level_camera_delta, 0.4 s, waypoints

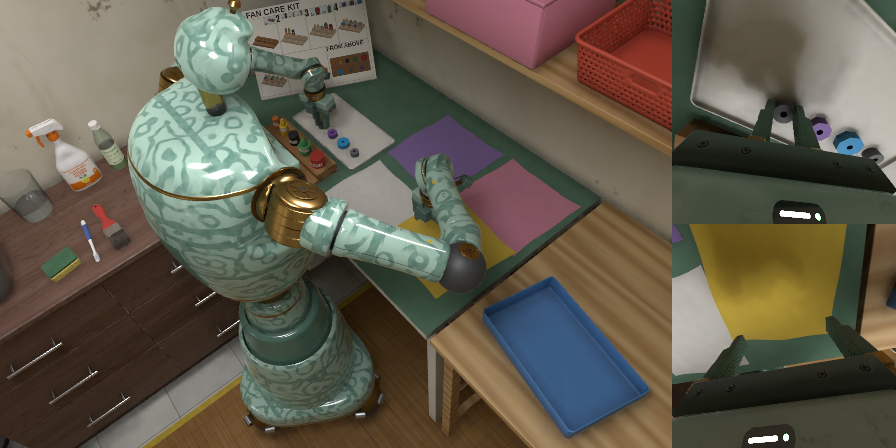R 88 1116 818, 0 100 0, 60 0 -80, 110. L -223 1218 1368, 0 100 0, 80 0 -59, 26. Base. Camera 1237, -11 79 61, 99 14 0

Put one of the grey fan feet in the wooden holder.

R500500500 L500439501500500500497 B501500500
